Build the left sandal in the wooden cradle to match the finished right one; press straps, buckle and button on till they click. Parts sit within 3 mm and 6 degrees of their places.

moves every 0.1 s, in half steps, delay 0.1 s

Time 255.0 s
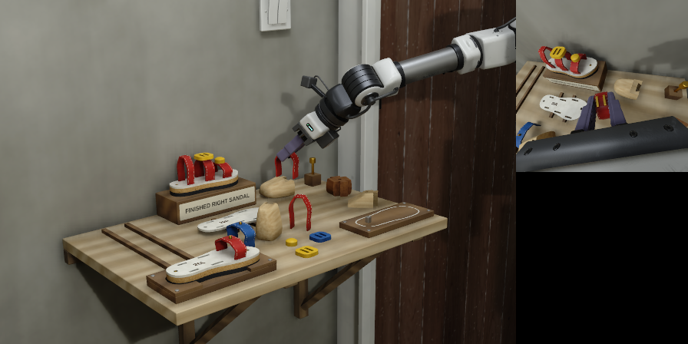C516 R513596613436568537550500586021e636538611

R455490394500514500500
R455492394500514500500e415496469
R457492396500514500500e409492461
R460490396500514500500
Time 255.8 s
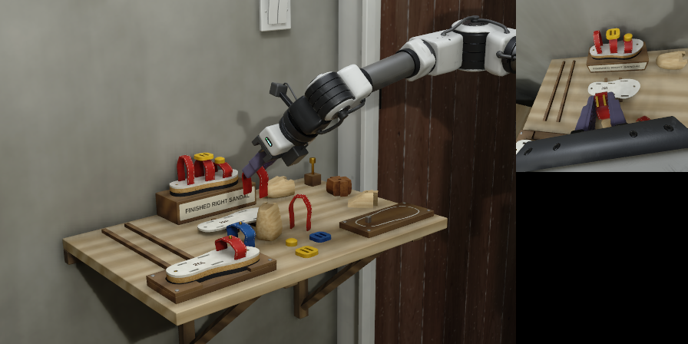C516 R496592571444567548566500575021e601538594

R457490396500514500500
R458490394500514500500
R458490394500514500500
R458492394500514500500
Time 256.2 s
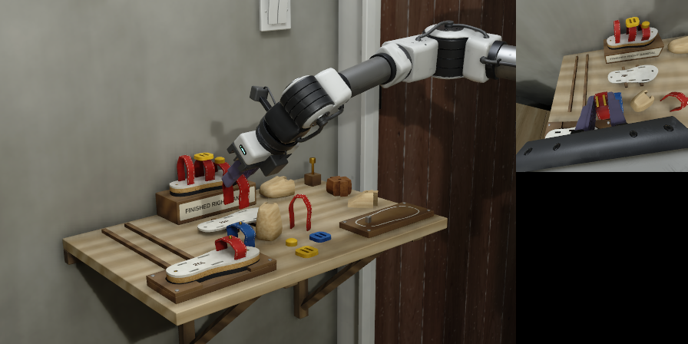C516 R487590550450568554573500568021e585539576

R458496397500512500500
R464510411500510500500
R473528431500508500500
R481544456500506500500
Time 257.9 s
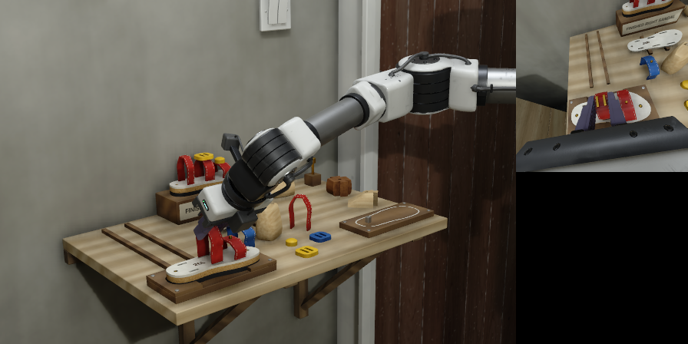C516 R479605528455568558579500561021e572550553

R500512500
R500512500
R500512500
R500508500
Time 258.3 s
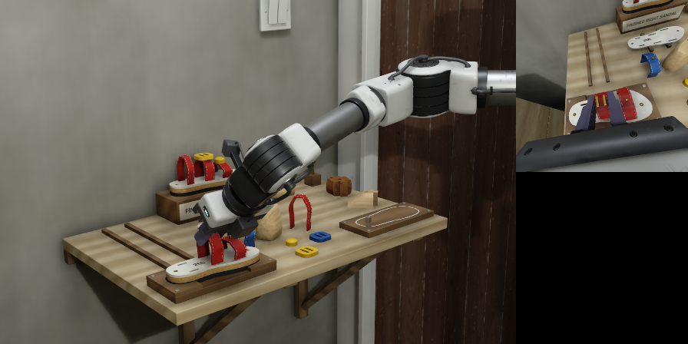C516 R479607528455568558579500561021e571551552

hold
hold
R499512501499500499500
R499522504497500497500
R497530506
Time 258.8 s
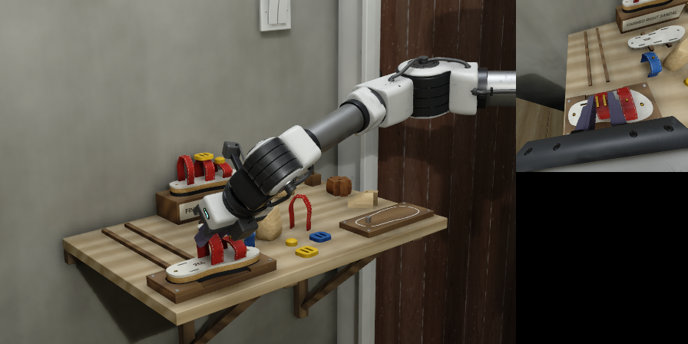C516 R479607528455568558579500561021e571551552

R496534507496500496500
R496534507
R496532507
R499522504497500497500
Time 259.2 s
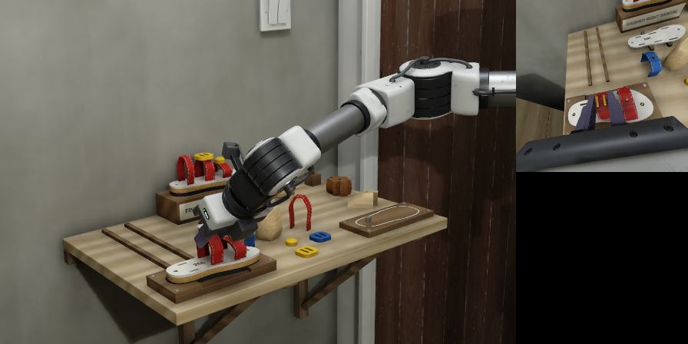C516 R479607528455568558579500561021e571552552

R499510501499500499500
R500504500
R500498500500500500500
R500496500
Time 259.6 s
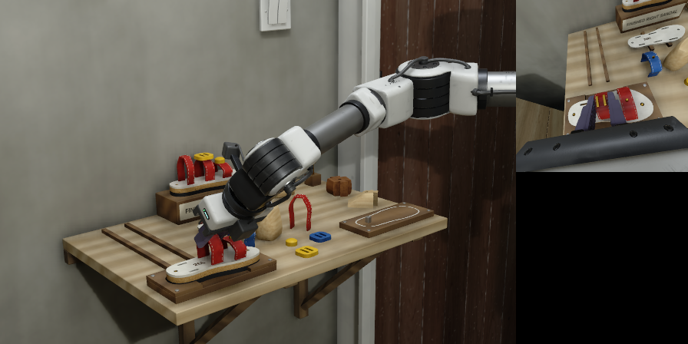C516 R479607528455568558579500561021e571551552

hold
hold
hold
hold
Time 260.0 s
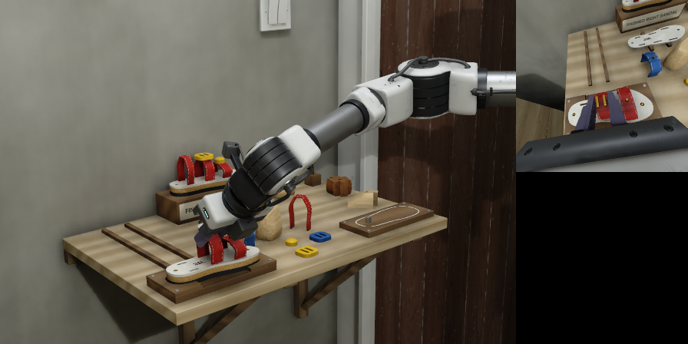C516 R479607528455568558579500561021e571551552

R500496500
R500494500
hold
hold
hold
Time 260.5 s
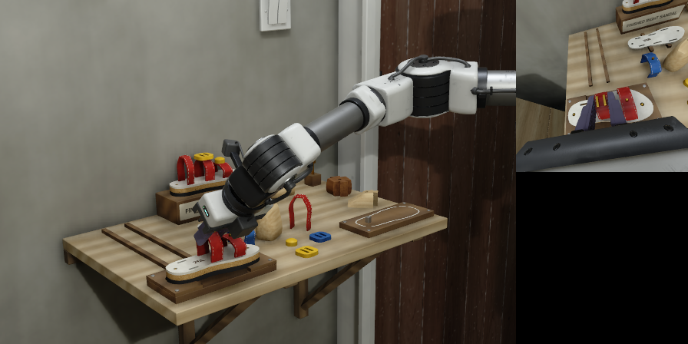C516 R478606528455568558579500561021e572551552

R501504499
R501508499500498500510
R501508499500498500507
hold
hold
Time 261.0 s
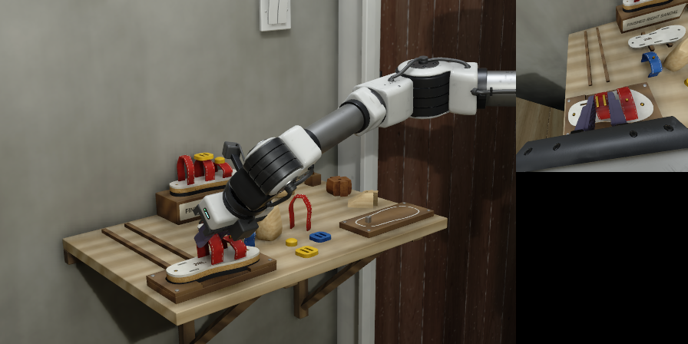C516 R479607528455568558579500562031e572551553

R500496500
R500480500
R500458503
R507432513500498500500e509454520
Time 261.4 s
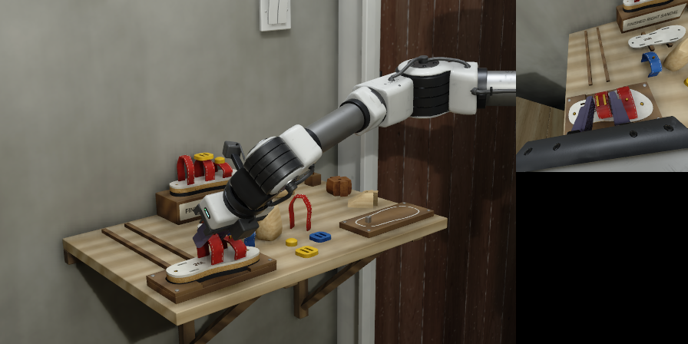C516 R479605528455568558579500562028e572549553

R519422527499496499500
R537436551499490499500
R554468573499484499500
R563492590499480499500
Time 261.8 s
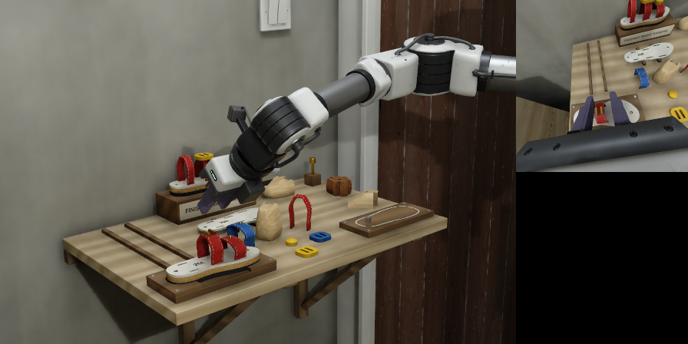C516 R484592535452568555576500565028e578540567

R566504593499478499500
R566506590500478497500
R566508590499480496500
R566508590497480497500
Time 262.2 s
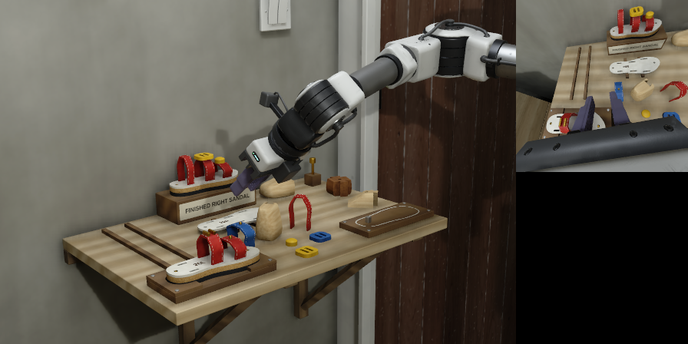C516 R497592553445569547565500576028e596538589

R567508591497480497500
R567508591500478497500
R566510590500480497500e614494561
R560518582499480499500e612498552
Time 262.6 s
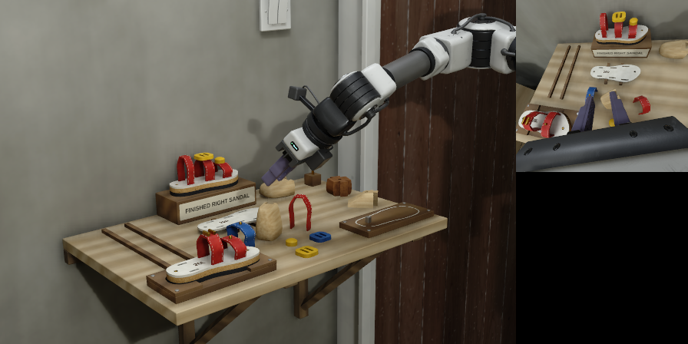C516 R510594571440571538553499585028e618537604

R551528570499484499500e596502539
R534538545499490499500e557518522
R514538520e521520510
R503528503e504516504
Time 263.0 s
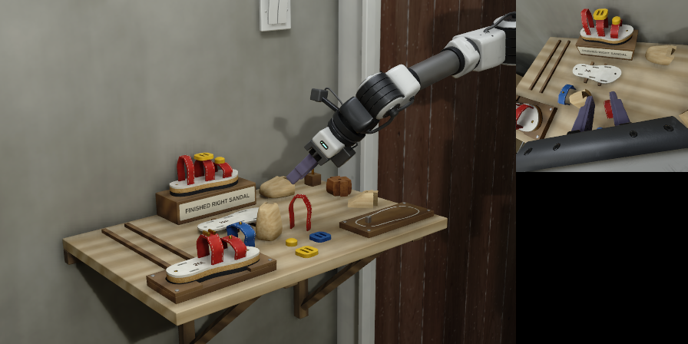C516 R519600583437571532545500589028e631539610

hold
hold
R500500500
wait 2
R499516501
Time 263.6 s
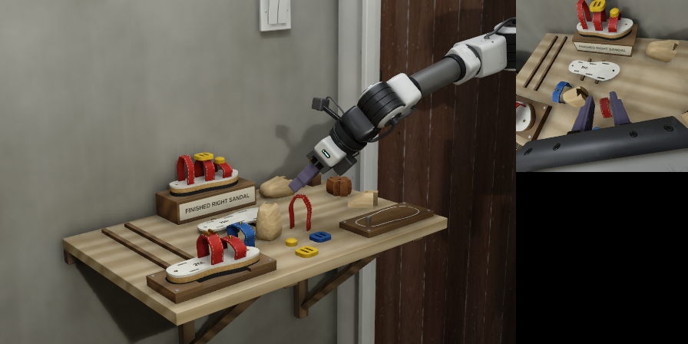C516 R519602583438572532545500589028e631540610

R499534501501500499500
R500542500
R500534500
R501520501
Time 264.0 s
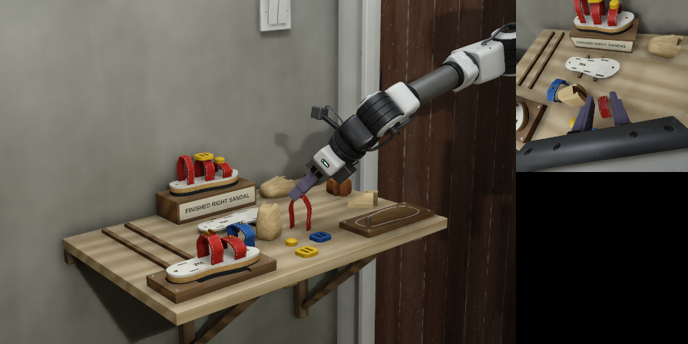C516 R519609584438572532545499589028e630544610

hold
hold
R500498500500500500472
hold
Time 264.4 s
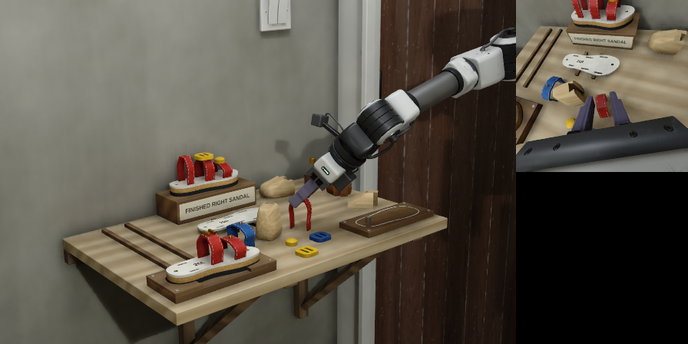C516 R519610584438572532545499589028e630545610

hold
hold
hold
hold
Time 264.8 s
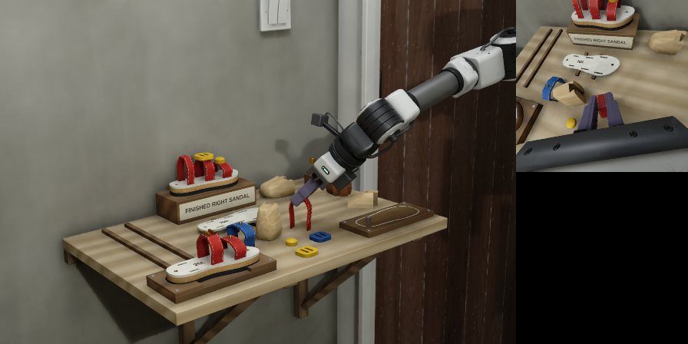C516 R519610584438572532545499589015e630545610

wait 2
R499480499
R497456497
R491426489500502500500e491450492
R481412479500504500500
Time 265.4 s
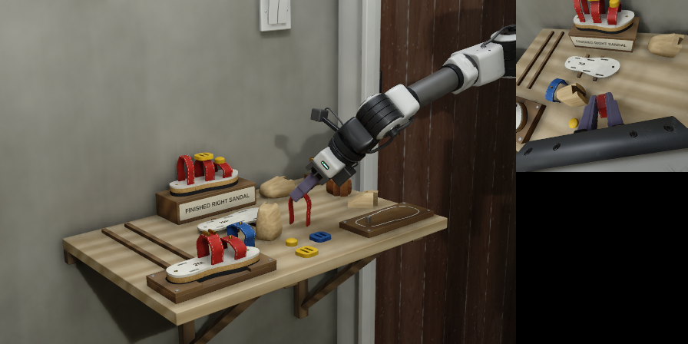C516 R519604583438572532545499589015e630540609

R464416456501508499500
R447434437501514499500
R434460418501518499500
R430480411500518500500
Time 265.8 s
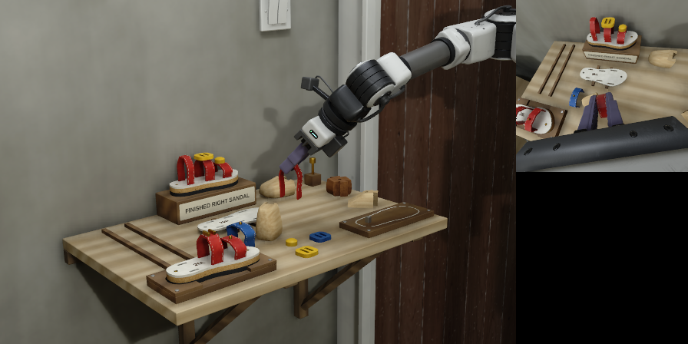C516 R511589574441572537551498586015e615533602

R429492410501518501500
R430494411501518501500e392500416
R429494410501518501500
R430494409500518500500
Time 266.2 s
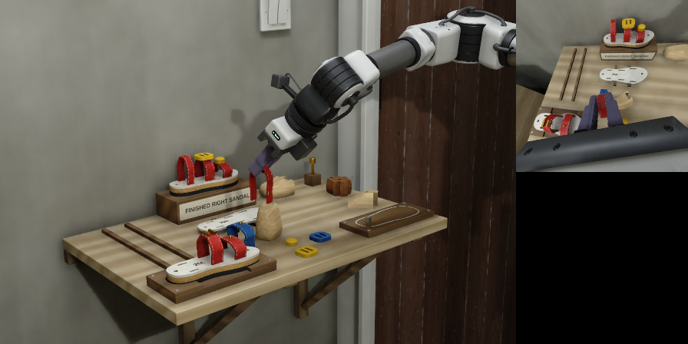C516 R497587556446572544562498579015e593533586

R430496409500518500500
R430496409500518500500
R429498410500518500500
R430502411500518500500
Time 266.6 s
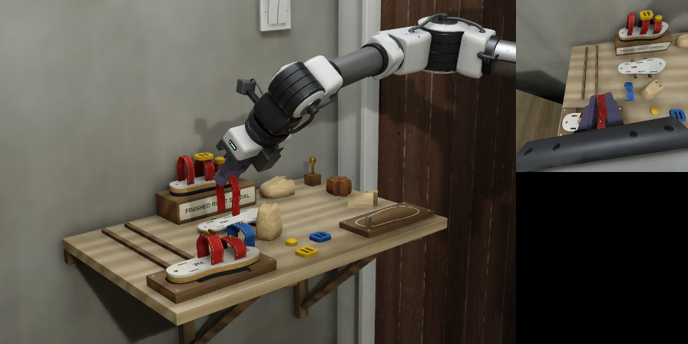C516 R483586538453572551571498570015e577536563

R440514424503516500500
R454528438501512501500
R469546461501508501500
R480554478
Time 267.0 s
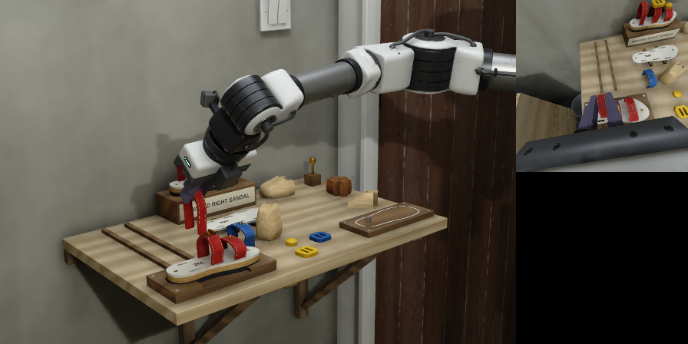C516 R472589523458572556578497562015e569542541

R491552492
R497542497
R499526501
R500512500
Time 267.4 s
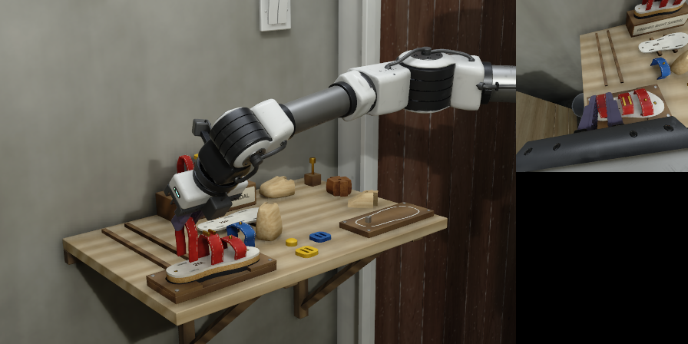C516 R470599521459571557579497561015e568547538

R500504500
hold
hold
hold
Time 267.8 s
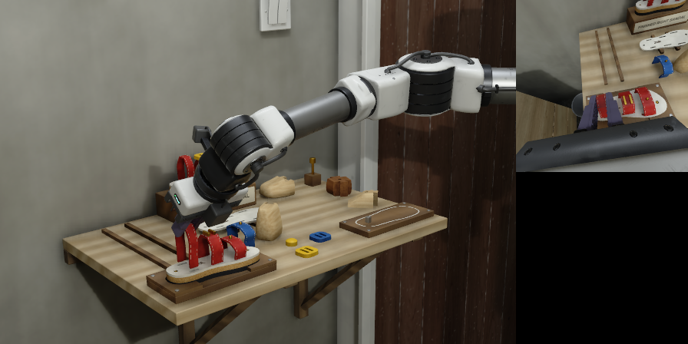C516 R470600521459571557579497561015e568547538

R500502500499502499500
R500504500
R500508500
R500510500
